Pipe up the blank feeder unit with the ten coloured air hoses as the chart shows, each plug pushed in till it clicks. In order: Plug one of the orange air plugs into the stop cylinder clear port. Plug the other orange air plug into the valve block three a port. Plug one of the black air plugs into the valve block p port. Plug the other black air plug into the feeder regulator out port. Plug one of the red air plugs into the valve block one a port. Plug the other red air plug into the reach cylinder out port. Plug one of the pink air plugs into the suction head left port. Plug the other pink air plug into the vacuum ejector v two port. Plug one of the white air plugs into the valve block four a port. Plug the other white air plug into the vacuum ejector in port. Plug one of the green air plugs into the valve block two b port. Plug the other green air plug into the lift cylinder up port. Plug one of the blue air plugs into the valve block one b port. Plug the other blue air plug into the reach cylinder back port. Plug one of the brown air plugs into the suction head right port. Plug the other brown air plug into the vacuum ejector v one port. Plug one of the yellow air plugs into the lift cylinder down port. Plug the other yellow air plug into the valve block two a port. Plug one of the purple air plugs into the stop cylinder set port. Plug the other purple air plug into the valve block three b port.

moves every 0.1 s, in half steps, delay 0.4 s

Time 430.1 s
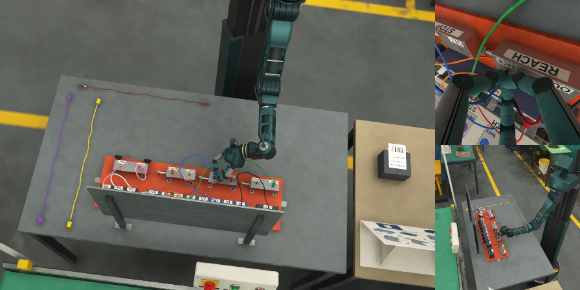C568 R520971408447574458577521440000t500488651i499500646m489506652e569924486

Rt500491502i512507504m492505501
Rt500497501i509505503m496502501
Ri509505502
Ri510506503
R502502501i511506503
R502500501503500499500i512507504
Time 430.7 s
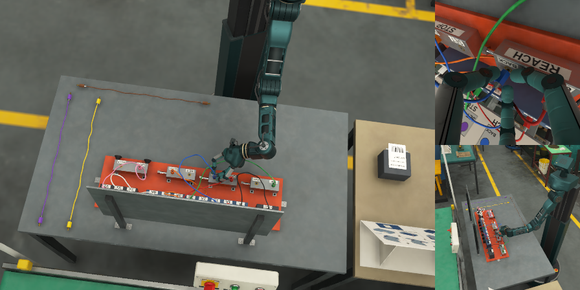C568 R520970407447574458577521440022t500478653i512507651m481511652e569924486

R498500499508502493500
R494500494515504485500i510506503
R490500492521506479500
R489500491523508479500
R490498494523508479500
R490498494522506478500i505503502
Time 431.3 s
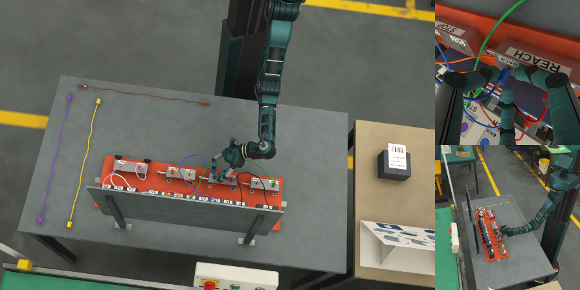C568 R519970407449577462577521440026t500479653i518510652m482511653e568922483

R491496495520506481500i503502502
R493496496515504485500i501501501
R497498496508502490500i498499500
Ri495497499
R500498500i494497498
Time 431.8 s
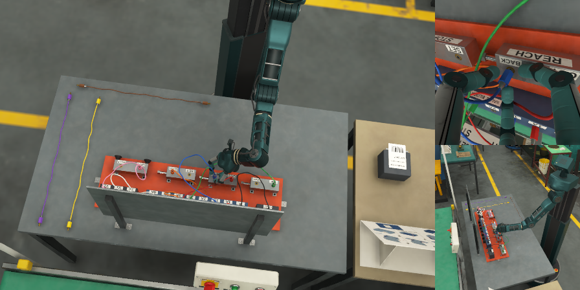C568 R517970406464591481577518439030t500479653i523513654m482511653e562913470

Rt500504499i494497498m503499500
Rt500506500i493496499m504497500
hold
Rt500505500i495497500m505497500
Rt500506500i495497500m505497500
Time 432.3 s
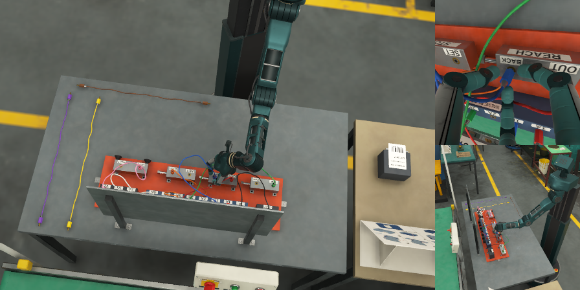C568 R517969406469594487577517439027t500479653i520511653m482511653e560910467

Rt500504500i495497500m505497500
Rt500502499i498499499m502499499
Rt500513494i485492492m515491492
Rt500522488i474485482m526485482
Rt500528483i468481474m533481474
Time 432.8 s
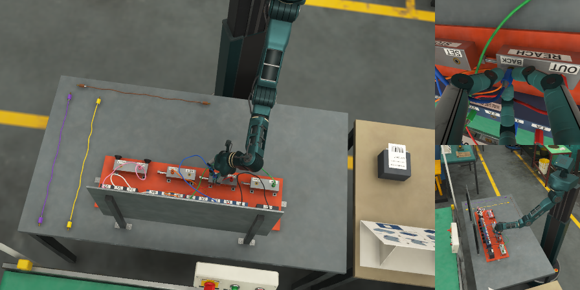C568 R517969406469594487577517439013t500486653i513507653m487508653e560910467

hold
R498502499
R497506498501500498500
R497510498i469482475
R497514498
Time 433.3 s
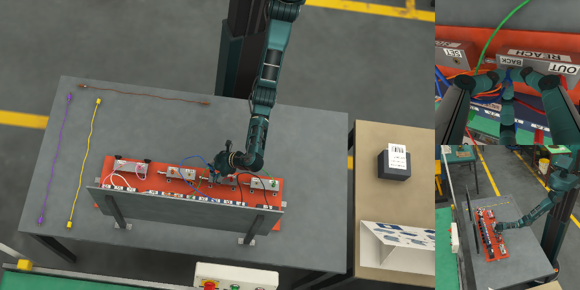C568 R517969406469594487577517439008t500488653i511506652m489506653e561910467

R495518497
R495522497
R495526497
R495528497
hold
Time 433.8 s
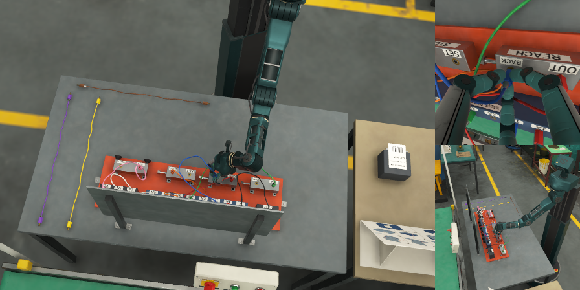C568 R517970406470594487577516439008t500488653i511506652m489506653e560909466

hold
R495514497
R497506498
R497500498
R498496499
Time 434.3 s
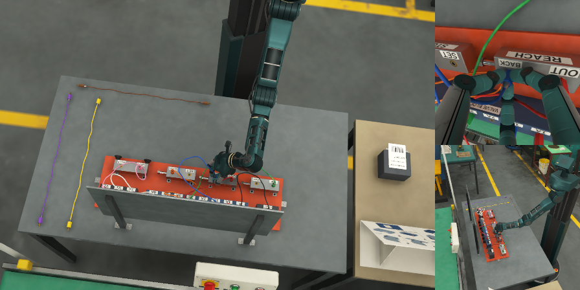C568 R517971406470594487577516439008t500488653i511506652m489506652e560908465

R498496499
hold
hold
R498502499
R498506499t500526484i470482476m531482475
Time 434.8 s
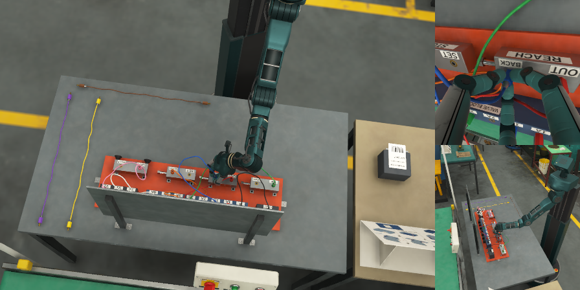C568 R517971406470595488577516439008t500488653i511506652m489506653e560910466

R498508499500500500500t500518489i477487484m523487483
Rt500503496i493496495m507496494
Rt500492500i506503500m495503500
Rt500491500i507504500m493504500
Rt500491501i508505501m492504501
R500502500t500496500i507504501
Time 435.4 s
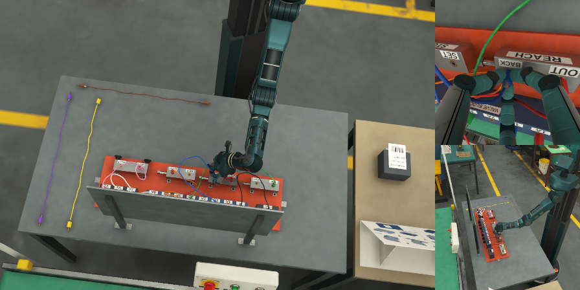C568 R517971406470595487577516439008t500488653i511506652m489507652e560909466

Ri507504502m498501500
Rt500501500
Ri506504503m501499500
hold
hold
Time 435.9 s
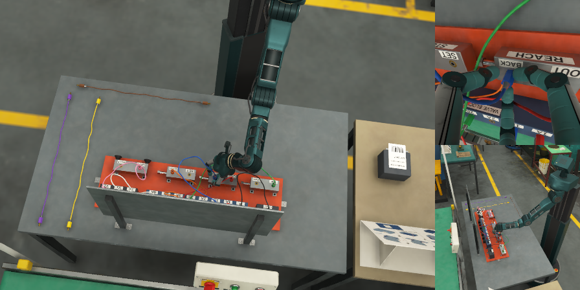C568 R516972406470595487577516439025t500478652i516509651m481511652e560909466

Ri506504503
R503500502t500498500i509505503m498501500
R507484504i510506503
R517464507t500498500i509505503
R526442515i502501501
R537428523i496498499
R546430532492496502500i494497498
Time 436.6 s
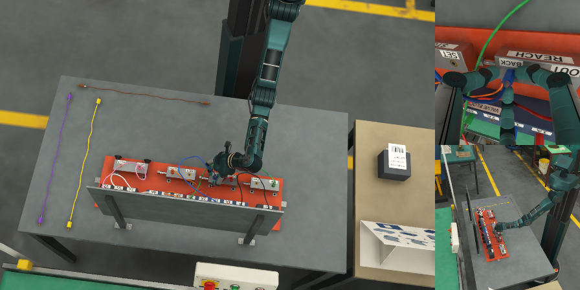C568 R517970406470595487577516439030t500478652i523513653m481511652e560910467

R550438537484490505500
R552446543477484503500
R553450545472480501500
R554452551470476500500
R558452553471476498500
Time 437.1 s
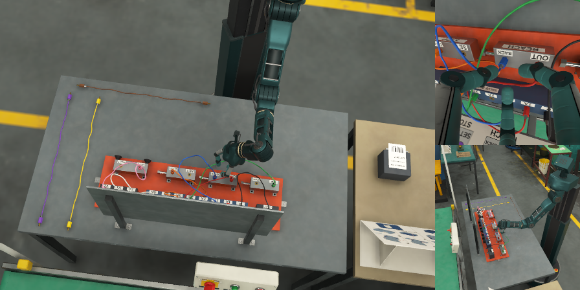C568 R527953412469593480579514440031t500477652i521512653m480512652e566918477

R559454554472476496500
R560458552473476494500
R557464550472476496500
R551468544474478497500
R544472540480486498500
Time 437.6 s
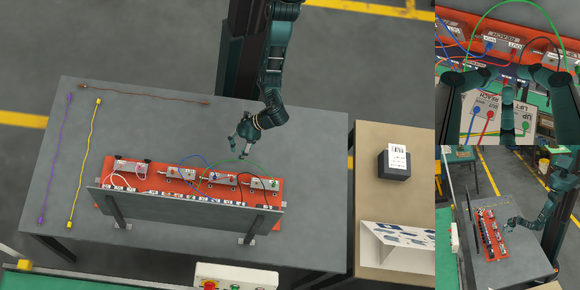C568 R542940425477584451590499456030t500477652i521512652m480512652e571929499

R537476532488492500500
R523488517496496500500
R507498504
hold
hold
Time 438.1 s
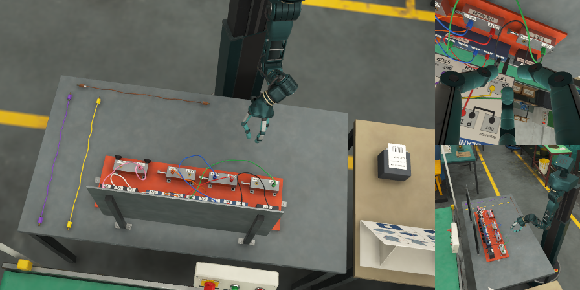C568 R555931435487573433595491471030t500477652i521512652m480512652e572933515

hold
B500500507
B500500518
B500500532
R503500499 B500500544
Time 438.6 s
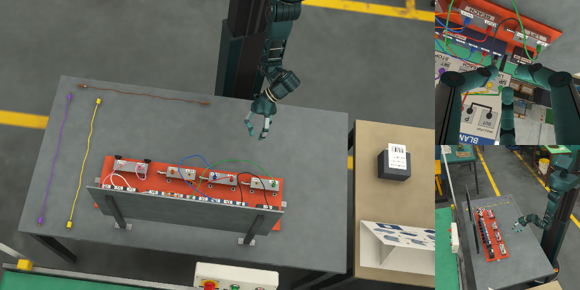C568 R556930436488573432596490473030t500477652i521512652m480512652e573933517

B500500555
B500500564
B500500571
R502498501 B501500575
B501500577
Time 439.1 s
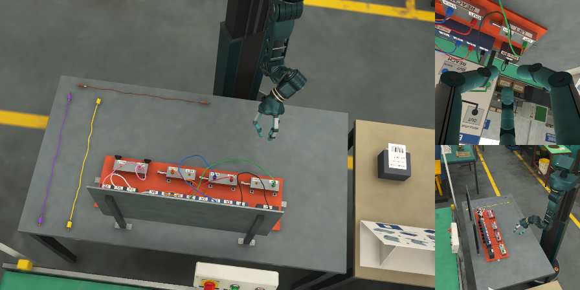C568 R570930436497573432598490485030t500477652i521512652m480512652e576933518

B500500577
B500500575
R499500502 B501500569
B501500562
B500500553
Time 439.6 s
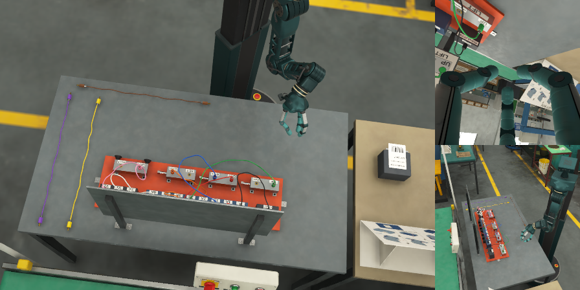C568 R600930442516573433599490513030t500477652i521512652m480512652e582933522

B500500542
R498500499 B501500529
B501500516
R497500498 B499500506
B493500500
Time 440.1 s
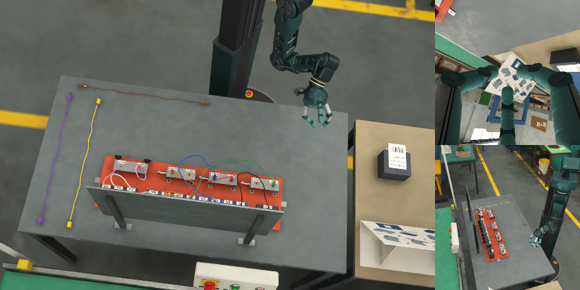C568 R621930452530573438594490534030t500477652i521512652m480512652e587933527

B484500499
R496498503 B474500498
B465500496
B456500495
B449500496
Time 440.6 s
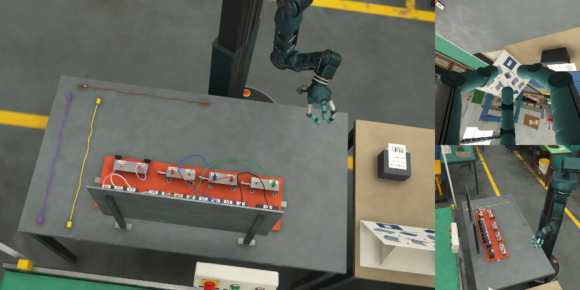C568 R622931455532573440592490537030t500477652i521512652m480512652e584933529

B443500497
B439500497
B434501498
B431501498
B429501500
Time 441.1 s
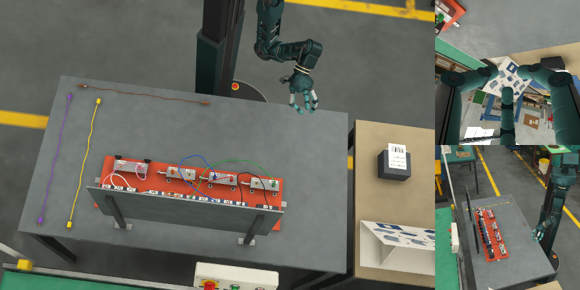C568 R601930468532573439592490537030t500477652i521512652m480512652e564933542

B429500500
B430500501
B433500500
B437501499
B441501500
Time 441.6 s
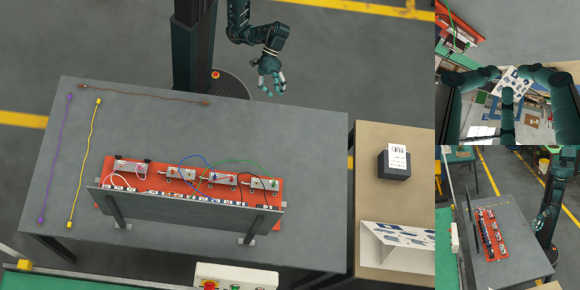C568 R569930488532573439593490537030t500477652i521512652m480512652e533933562

B447500502
B454500503
B462500500
B470500499
B479500500
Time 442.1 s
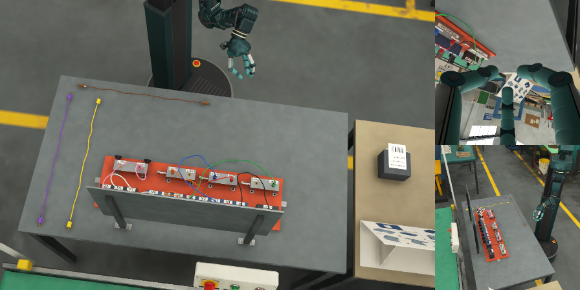C568 R541930506532573439593490537030t500477652i521512652m480512652e506933580

B488500500
B496500499
B500500494
B501500485
B500500475
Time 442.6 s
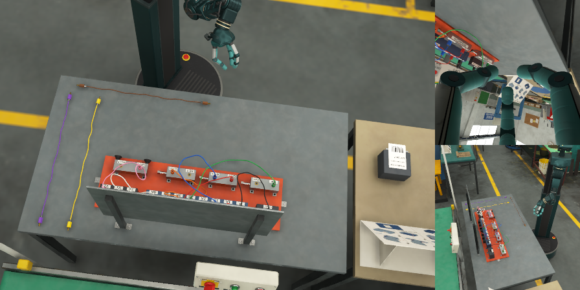C568 R529930514532573439593490536030t500477652i521512652m480512652e493933588

B500500466
B500500457
R498500499 B500500449
B500500443
B500500437
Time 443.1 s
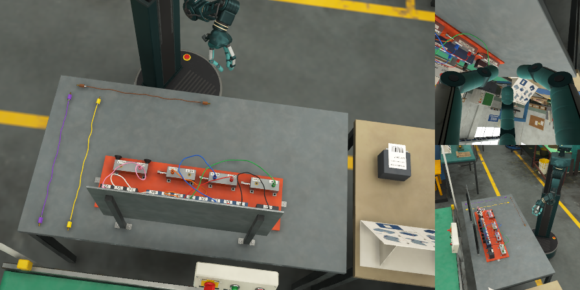C568 R523930510527573437595490530030t500477652i521512652m480512652e492933586

R498500499 B500500431
B500500425
B500500422
B500500419
B500500418
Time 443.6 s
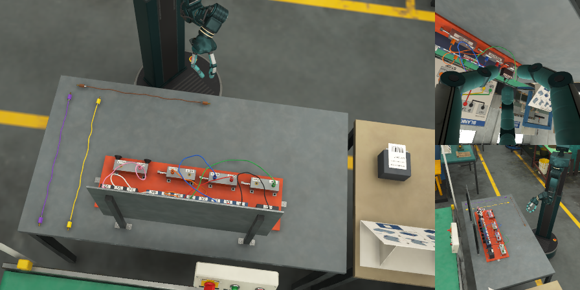C568 R504930502515573433599490511030t500477652i521512652m480512652e489933583

B500500417
B500500417
B500500418
B500500420
B500500424
